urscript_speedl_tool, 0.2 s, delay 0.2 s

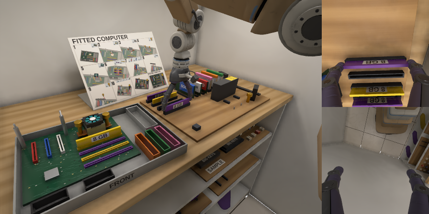R 885 -1 276, 0 100 0, -79 0 61, 126, tips 0 -74 146, 0 74 147. L 76 334 642, 0 100 1, -78 0 -62, 126, tips 0 72 146, 0 -71 147. Base. Camera 378, 1 49 87, 100 -2 0

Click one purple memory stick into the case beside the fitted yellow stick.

speedl(in_tool([0.000, -0.002, -0.001, 0.00, 0.00, 0.00]), a=5) # right
rq_move(0) # right
set_thumb([0.000, 0.000, 0.000]) # right
set_index([0.000, 0.000, 0.000]) # right
speedl(in_tool([0.017, 0.172, -0.103, 0.00, -0.01, 0.02]), a=5) # left
rq_move(29) # left
set_thumb([0.000, 0.000, 0.000]) # left
set_index([0.000, 0.000, 0.000]) # left
set_base([0.000, 0.000, 0.00])
